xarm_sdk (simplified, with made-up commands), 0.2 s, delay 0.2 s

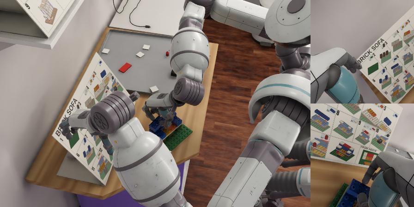R 523 288 83, -2 4 -100, 98 -18 -2, 13, tips 24 34 134, 26 79 136, 9 55 79. L 579 605 302, 0 0 -100, -100 0 0, 119, tips 21 14 152, 30 -130 154, 6 -130 154. Base. Camera 107 1064 1183, 32 -58 -75, -87 -49 1
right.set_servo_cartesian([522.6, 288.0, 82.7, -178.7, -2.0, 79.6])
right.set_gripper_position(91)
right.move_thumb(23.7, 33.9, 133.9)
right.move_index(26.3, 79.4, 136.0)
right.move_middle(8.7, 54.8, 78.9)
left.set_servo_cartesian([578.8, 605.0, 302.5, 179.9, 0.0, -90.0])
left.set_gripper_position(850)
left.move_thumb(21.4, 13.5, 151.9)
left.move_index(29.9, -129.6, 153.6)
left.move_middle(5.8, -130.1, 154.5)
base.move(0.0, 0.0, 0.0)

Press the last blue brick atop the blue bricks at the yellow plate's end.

right.set_servo_cartesian([521.6, 287.8, 75.2, -178.6, -1.9, 75.0])
right.set_gripper_position(0)
right.move_thumb(24.5, 44.6, 129.1)
right.move_index(28.0, 68.6, 131.2)
left.set_servo_cartesian([578.5, 604.9, 302.5, 180.0, -0.1, -90.0])
base.move(-0.1, 0.1, 0.0)
